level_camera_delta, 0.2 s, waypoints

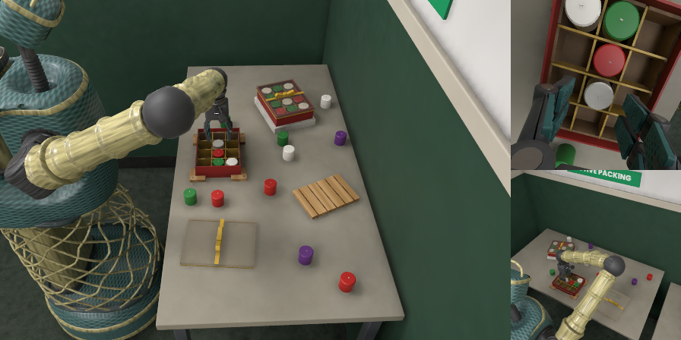R -124 1007 1189, 1 100 0, -100 1 -4, 61. Base. Camera 1098, 1 71 71, 100 -1 0

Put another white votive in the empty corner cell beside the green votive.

R533481496500500500504 B500500500
